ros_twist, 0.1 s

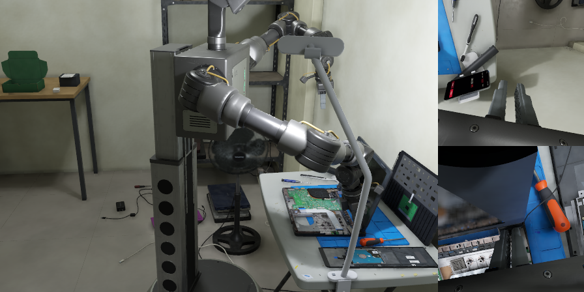R 577 -81 36, 23 6 -97, 26 -97 0, 4. L 415 458 305, 9 14 -99, -11 99 13, 13. Base. Camera 445 -1404 803, -25 90 -36, 96 27 1

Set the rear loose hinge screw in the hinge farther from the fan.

right_twist: {linear: {x: 0.000, y: 0.000, z: -0.010}, angular: {x: 0.00, y: 0.00, z: 0.00}}
right_gripper: {position: 0.002}
left_twist: {linear: {x: 0.000, y: 0.000, z: 0.000}, angular: {x: 0.00, y: 0.00, z: 0.00}}
left_gripper: {position: 0.013}
cmd_vel: {linear: {x: 0.000, y: 0.000}, angular: {z: 0.00}}
